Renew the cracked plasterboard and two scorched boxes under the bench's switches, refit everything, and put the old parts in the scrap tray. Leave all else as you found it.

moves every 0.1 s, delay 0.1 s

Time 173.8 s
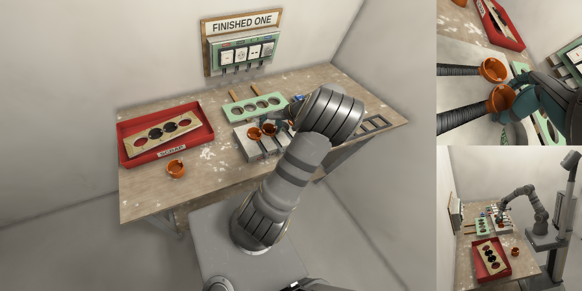C556 R557646372499600499417500555059t513504604i520575605m506576605e549557303

Rt500499500i500502500m500502500
Rt500498500i500502500m500502500
Rt500498500i500503500m500503500
Rt500492500i500508500m500508500
Rt500491500m500508500
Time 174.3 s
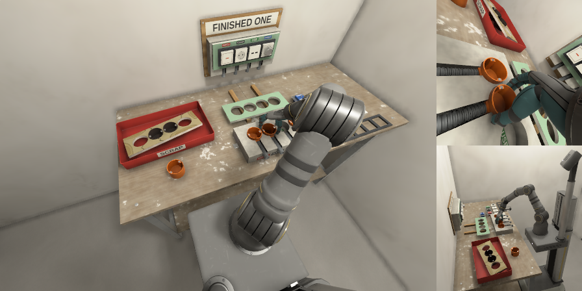C556 R557646372499600499417500555066t512500604i520578605m506579605e549557303

Ri500506500m500506500
hold
hold
Ri499500500
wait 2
R500491501
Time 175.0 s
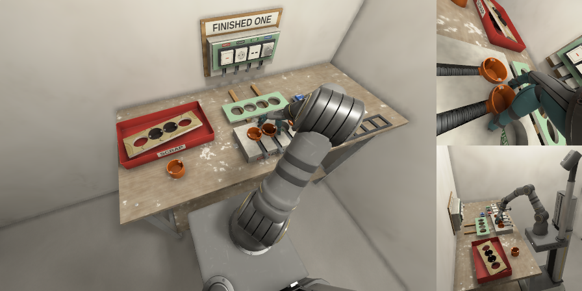C556 R557646372499600499417500555081t512492604i520586605m506586605e549557303

R500475501
R494461504500501500500
R484455509500504500500
R471461517500511500500
R459474524500520500500
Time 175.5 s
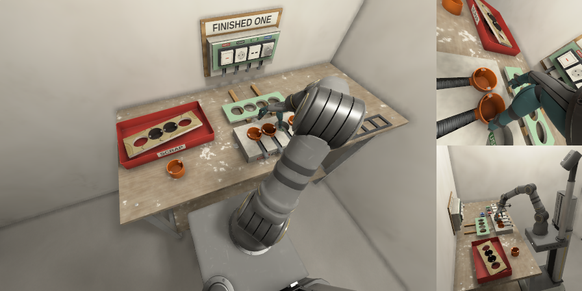C556 R554634373499600499418500557081t512492604i520586605m506586605e545554300

R450487528500527500500
R444496530500530500500
R440498529500528500500
R437499526500525500500
R435499521500521500500
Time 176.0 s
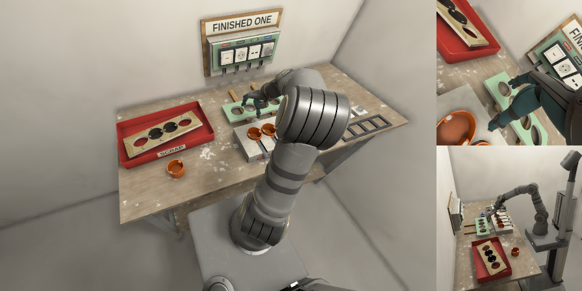C556 R532629385499600499445501583081t512492604i520586605m506586605e536550296

R433500516501518500500
R433500510501516500500
R432500504501515500500
R432499497500515500500
R432499490500514500500
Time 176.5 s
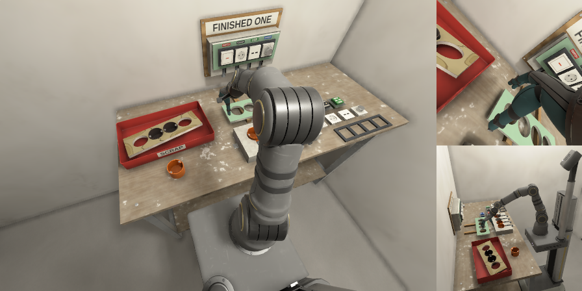C556 R507629390500600499466501594081t512492604i520586605m506586605e526550296

R434499484500514500500
R435499478500513500500
R438500472500514500500
R440500467501514500500
R444500462501514500500
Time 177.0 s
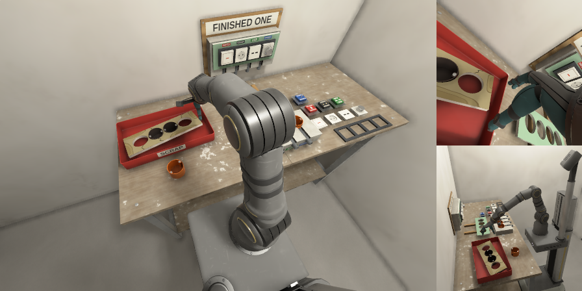C556 R477629382500600499487501599081t512492604i520586605m506586605e515550292

R448499456500514501500
R456499450500514501500
R465499444500516500500
R476500439500518500500
R485500435500520500500
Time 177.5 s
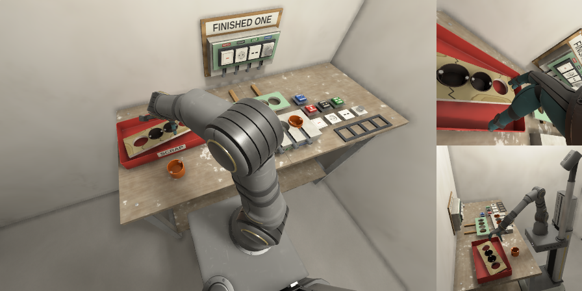C556 R458629362500600500508500600081t512492604i520586605m506586605e509549285

R493501434500522500500
R498504434499525500500
R501513440499522500500
R502526450499515500500
R502534465
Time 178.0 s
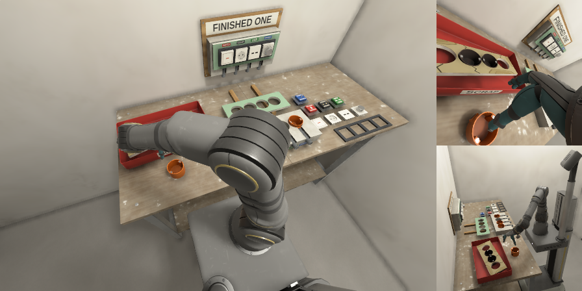C556 R455631335499600501538500592081t512492604i520586605m506586605e510548279

R502535481499503499500
R501526493
R501515499
hold
hold
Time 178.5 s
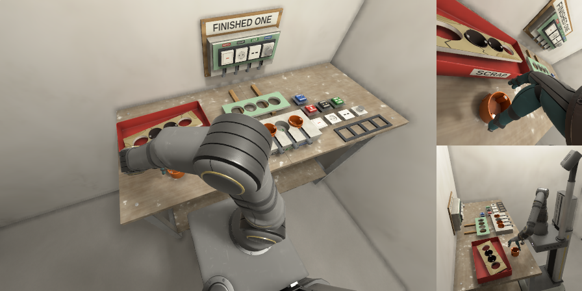C556 R455642328501600500542500591081t512492604i520586605m506586605e505549278

hold
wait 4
R503501499500505501500
R504502498500510501500
R505507496500513500500
R505512496500512500500
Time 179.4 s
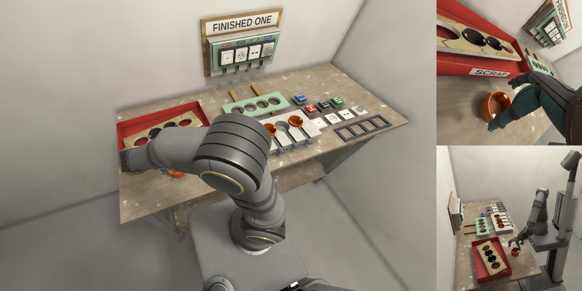C556 R456643327500600500546500589081t512492604i520586605m506586605e505550278

R504518498500508500500
R503520499
R502515501
R501508501
hold
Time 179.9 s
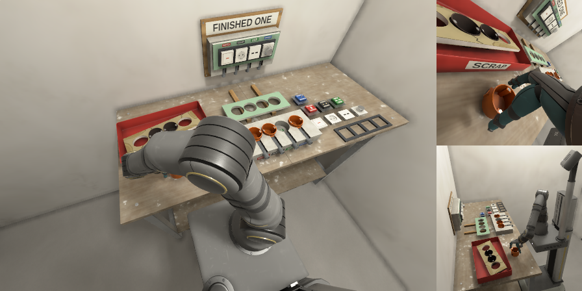C556 R457650326500600500556500583081t512492604i520586605m506586605e500552279

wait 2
Rt500507500i500496500m500495500
hold
Rt500506500i500496500m500495500
Rt500505500i500496500m500495500
Rt500506500i500495500m500495500
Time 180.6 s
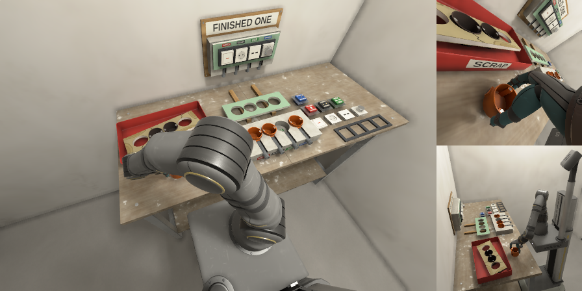C556 R457650326500600500556500583071t513499604i520582605m506582605e500552279

Rt500506500m500495500
Rt500506500i500496500m500495500
Rt500501500i500496500m499500500
Ri500496500
Rt500507500i500499500m500497500
Rt501515500i500496501m500494500
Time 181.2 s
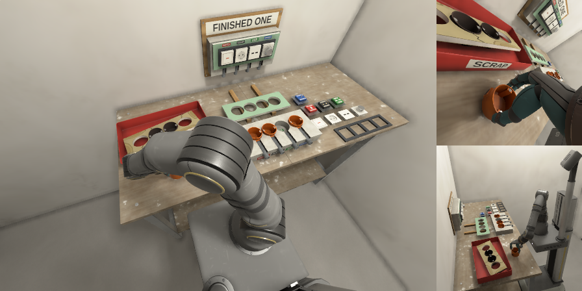C556 R457650326500600500556500583061t513503604i520576605m505577605e500552279

Rt501520499i500493500m500491499
Rt501518499i500492500
Ri499491500m500490499
hold
hold
hold
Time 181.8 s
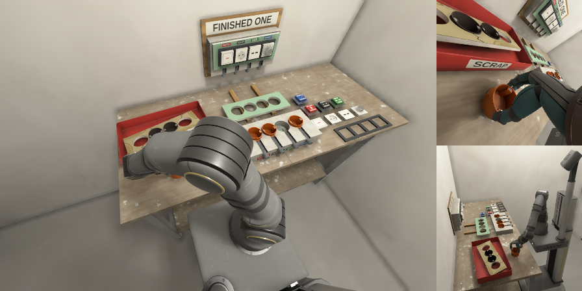C556 R457650326500600500556500583058t513506605i520576605m505577605e500552279

hold
hold
R501500501
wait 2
R501483501
R501465502
R501447508
R500442517500499500500
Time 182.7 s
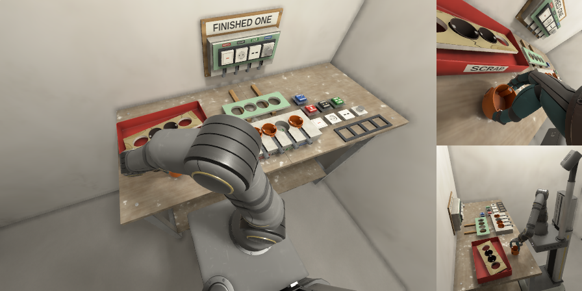C556 R457644326499600500556500583058t513506605i520576605m505577605e502551279

R499450531500492500500
R498463544500483500500
R498479557500476500500
R500489565500473500500
R504496569500472500500
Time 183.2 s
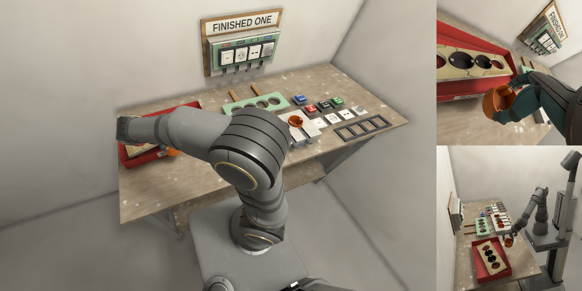C556 R456627342499600500539501592058t513506605i520576605m505577605e510548279

R511499569501471500500
R521500566501473500500
R531500563501475501500
R541500557501476501500
R548501551500476501500
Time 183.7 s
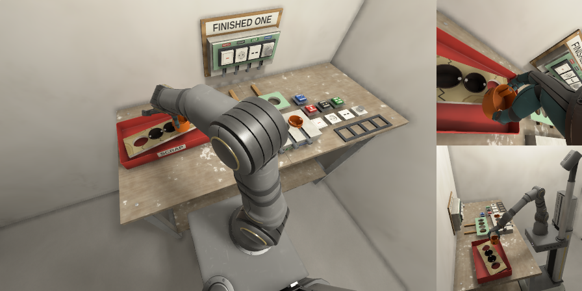C556 R462626367500600499505501600058t513506605i520576605m505577605e510549286

R555500543501475500500
R560500536501474500500
R565499529501474500500
R568499523501473500500
R567499520501472500500
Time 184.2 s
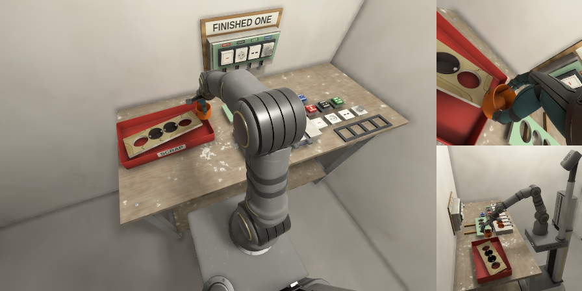C556 R487627386500600499466501594058t513506605i520576605m505577605e519549293

R563500519501471500500
R558500519500469500500
R553500519500467500500
R551500519500465500500
R549500519501464501500
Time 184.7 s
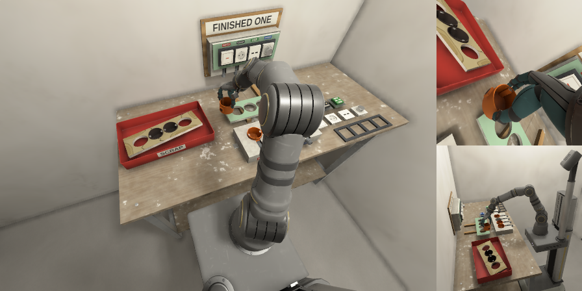C556 R511626393500600499429500571058t513506605i520576605m505577605e530553302

R546502518501464500500
R542504517500465500500
R537510515500469500500
R534516514500474500500
R528526511500484500500
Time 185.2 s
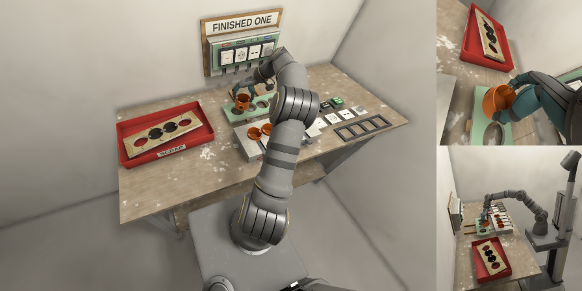C556 R529628400499600500404499528058t513506605i520576605m505577605e541567319

R521533508
R512534505
R505529502
R502517501
R500508500
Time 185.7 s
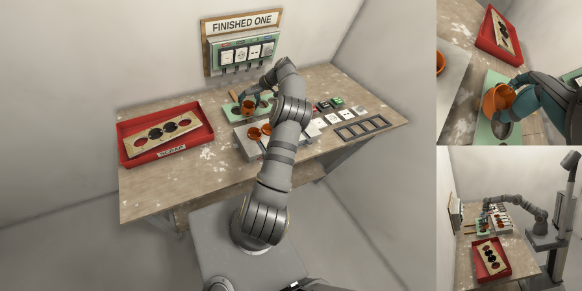C556 R536641403500600500402500518058t513506605i520576605m505577605e546580327

hold
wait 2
R500500500500499500500
Rt500513499i500494500m500493499
Rt500504500i500498500m500498500
Rt500499500i500501500m500501500
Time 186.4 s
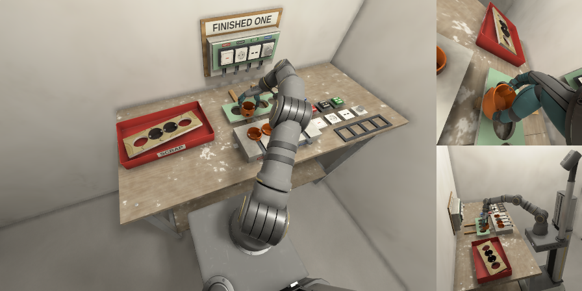C556 R536642403500600500401500517058t513506605i520576605m505577605e546581327

Rt500499500i500501500m500501500
Rt500498500i500502500m500502500
Rt500498500i500502500m500502500
Rt500493500i500506500m500505500
Rt500490500i500508500m500508500
Ri500505500m500505500
Ri500502500
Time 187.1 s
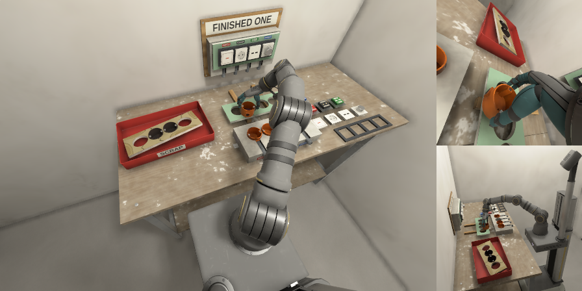C556 R536642403500600500401500517078t513495605i520585605m505585605e546581327

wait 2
R500499500500502500500
R500499500500512500500
R500499500500524500500
R499499500500537500500
R499498500500545500500e485459473
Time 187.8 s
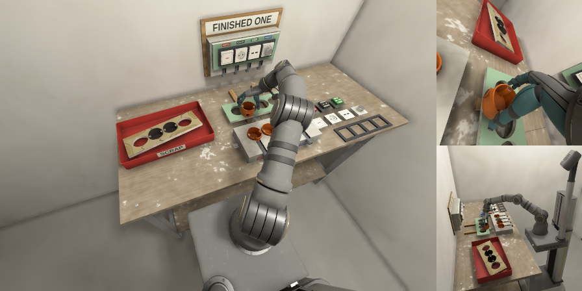C556 R536642403500600500404500528080t513493604i520586605m505585605e546577325

R499498500500547500500
R500498500500544500500
R500499500500536500500
R500500500500527500500
R500500500500516500500
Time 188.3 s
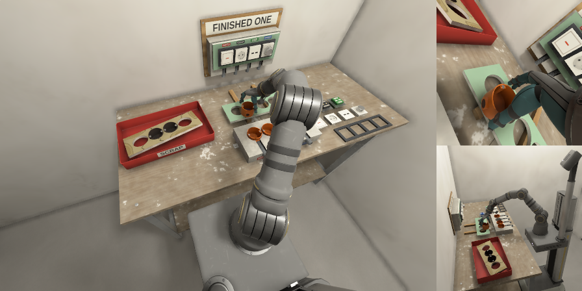C556 R536642403499600500438500579080t513493604i520586605m505585605e539563315

R500501500
hold
hold
hold
hold
hold
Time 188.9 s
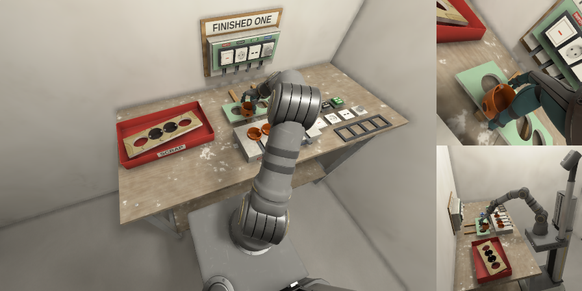C556 R536642403499600500450500587080t513493604i520586605m505585605e537561313

hold
R499500500
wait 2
R500500500t500506500i500495500m500495500
hold
Ri500496500m500495500
Rt500504500i500496500m500495500
